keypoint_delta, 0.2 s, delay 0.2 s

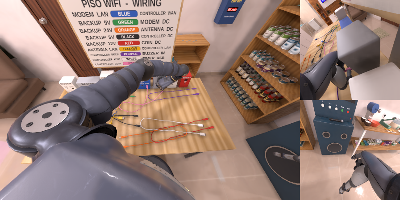R 572 460 31, 16 94 30, 88 0 -47, 72, tips 15 -12 123, 15 106 124, 6 43 74, -10 40 66, -21 39 60. L 96 588 547, -2 99 17, 99 0 15, 0, tips 14 -38 105, 18 -57 108, 7 -45 63, -11 -43 56, -22 -42 51. Base. Head 33 54. Camera 623, 0 81 59, 100 0 0

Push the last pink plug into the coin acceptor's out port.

R501501503503500497495500502t500500500i500500500m500500500r500500500l500500500 L505499510500500499500500500t506483490i504519488m500500500r501500500l500500500 B500500500
